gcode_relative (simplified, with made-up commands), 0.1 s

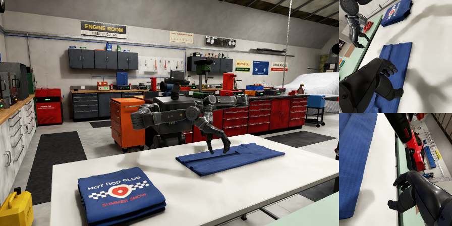R 680 -99 940, 40 -11 -91, 45 89 9, 44, tips 15 17 124, 21 76 125, 4 76 125, -12 77 121, -27 79 109. L 343 67 933, -7 7 -99, -69 72 10, 51, tips 15 -14 124, 21 -80 125, 4 -80 125, -13 -80 122, -28 -83 109. Base. Camera 1440 -761 1287, -88 45 -16, 46 89 1

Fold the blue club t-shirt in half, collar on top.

T1 G91 G1 X-10.1 Y-5.8 Z-5.7 A-0.7 B3.6 C2.5 S44.6
T2 G91 G1 X0.0 Y0.0 Z0.0 A0.0 B0.0 C0.0 S51.5
